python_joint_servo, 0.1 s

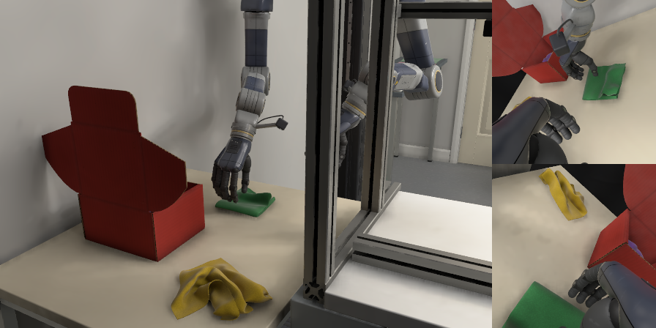R joints -1 5 -26 82 -14 -56 30, 459 -64 47, -5 0 -100, 100 4 -5, 40, tips 15 19 124, 21 74 125, 4 74 125, -13 75 122, -28 77 110. L joints -51 -16 45 110 36 -70 -42, 366 136 131, 0 0 -100, -67 74 0, 40, tips 15 -19 124, 21 -74 125, 4 -74 126, -12 -75 122, -28 -76 109. Torso joints 741. Base. Camera 1452 559 549, -81 -49 -34, -51 86 -3
right.servo_j([-0.013, 0.085, -0.460, 1.426, -0.251, -0.973, 0.529])
right.gripper.move(0.040)
right.move_thumb(0.015, 0.019, 0.124)
right.move_index(0.021, 0.074, 0.125)
right.move_middle(0.004, 0.074, 0.125)
right.move_ring(-0.013, 0.075, 0.122)
right.move_little(-0.028, 0.077, 0.110)
left.servo_j([-0.882, -0.279, 0.791, 1.912, 0.622, -1.215, -0.738])
left.gripper.move(0.040)
left.move_thumb(0.015, -0.019, 0.124)
left.move_index(0.021, -0.074, 0.125)
left.move_middle(0.004, -0.074, 0.126)
left.move_ring(-0.012, -0.075, 0.122)
left.move_little(-0.028, -0.076, 0.109)
torso.move(0.741)
base.move(0.000, 0.000, 0.000)

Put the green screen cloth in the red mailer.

right.servo_j([-0.005, 0.110, -0.455, 1.358, -0.237, -0.892, 0.504])
right.move_middle(0.004, 0.075, 0.125)
right.move_ring(-0.013, 0.076, 0.122)
left.servo_j([-0.882, -0.280, 0.790, 1.913, 0.623, -1.214, -0.738])
left.move_thumb(0.015, -0.020, 0.124)
left.move_middle(0.004, -0.074, 0.125)
left.move_ring(-0.012, -0.074, 0.122)
